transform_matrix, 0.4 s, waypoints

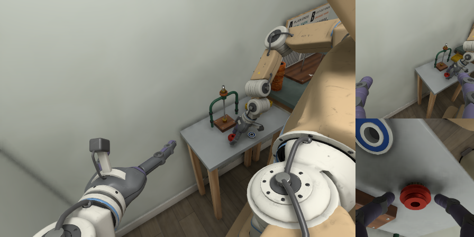R 366 -151 23, 40 15 -90, -36 93 0, 61, tips 0 -39 146, 0 38 147. L 309 331 479, 60 -69 -40, -75 -66 1, 126, tips 0 75 146, 0 -74 147. Base. Camera 29 421 779, 59 -46 -66, -73 -66 -19
right matrix: -0.845 -0.355 0.399 0.366 -0.320 0.935 0.153 -0.151 -0.427 0.002 -0.904 0.023; gripper: 0.061; thumb: 0.000 -0.039 0.146; index: 0.000 0.038 0.147
left matrix: 0.271 -0.750 0.603 0.309 -0.288 -0.661 -0.693 0.331 0.918 0.014 -0.395 0.479; gripper: 0.126; thumb: 0.000 0.075 0.146; index: 0.000 -0.074 0.147
base: 0.000 0.000 0.000

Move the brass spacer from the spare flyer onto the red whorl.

right matrix: -0.866 -0.305 0.396 0.368 -0.278 0.952 0.127 -0.155 -0.416 0.000 -0.910 0.074; gripper: 0.041; thumb: 0.000 -0.030 0.146; index: 0.000 0.029 0.147
left matrix: 0.270 -0.750 0.603 0.309 -0.289 -0.661 -0.693 0.330 0.918 0.013 -0.396 0.479
